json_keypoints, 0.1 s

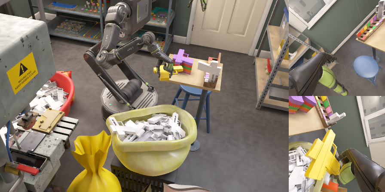R 476 -414 148, 20 -41 -89, 90 44 0, 28, tips 15 17 124, 16 75 125, 6 45 63, -10 43 56, -22 41 51. L 365 339 261, 0 0 -100, -100 0 0, 96, tips 15 12 123, 21 -106 124, 4 -106 125, -13 -107 122, -28 -104 102. Base. Camera 899 -1493 975, -34 68 -65, 88 48 4
{"right": {"points": [452.0, -364.9, 254.5, 454.7, -424.6, 147.7, 498.1, -403.2, 147.8], "thumb": [15.3, 17.1, 124.3], "index": [15.7, 75.5, 125.4], "middle": [6.4, 45.4, 62.6], "ring": [-10.1, 43.3, 55.8], "little": [-21.8, 41.1, 50.8]}, "left": {"points": [365.3, 339.5, 381.2, 307.1, 339.3, 261.3, 423.1, 339.4, 261.1], "thumb": [15.1, 12.0, 123.1], "index": [21.1, -105.7, 124.2], "middle": [4.0, -106.2, 125.3], "ring": [-12.5, -106.9, 121.5], "little": [-28.1, -104.4, 102.2]}, "base": [0.0, 0.0, 0.000]}

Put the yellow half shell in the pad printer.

{"right": {"points": [437.1, -417.6, 254.1, 433.3, -474.8, 147.3, 465.3, -466.9, 147.1], "thumb": [17.4, 39.2, 120.2], "index": [17.8, 53.6, 120.3], "middle": [6.4, 44.6, 63.1], "ring": [-10.2, 43.5, 55.6], "little": [-21.2, 40.7, 51.3]}, "left": {"points": [365.5, 339.4, 381.4, 307.3, 339.4, 261.5, 423.3, 339.5, 261.3]}, "base": [-0.1, 0.2, 0.000]}
